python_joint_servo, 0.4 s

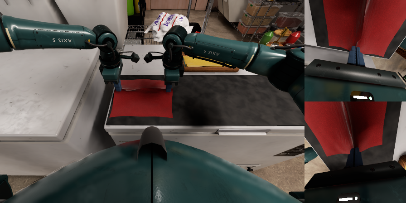R joints 81 23 -86 88 -99 91 157, 486 -69 888, 0 0 -100, 100 -3 0, 2. L joints 101 31 -113 92 -81 72 147, 491 142 887, 0 0 -100, -100 2 0, 2. Torso joints 367. Base. Head 0 52. Camera 104 0 1288, 61 0 -79, 0 -100 0
right.servo_j([1.409, 0.400, -1.494, 1.538, -1.724, 1.580, 2.733])
right.gripper.move(0.002)
left.servo_j([1.756, 0.540, -1.981, 1.605, -1.414, 1.258, 2.559])
left.gripper.move(0.002)
torso.move(0.367)
base.move(0.000, 0.000, 0.000)
head.move(-0.002, 0.909)

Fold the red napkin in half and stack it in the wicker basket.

right.servo_j([1.424, 0.399, -1.483, 1.542, -1.709, 1.598, 2.735])
right.gripper.move(0.000)
left.servo_j([1.773, 0.544, -1.971, 1.609, -1.400, 1.277, 2.557])
left.gripper.move(0.000)
head.move(-0.001, 0.909)
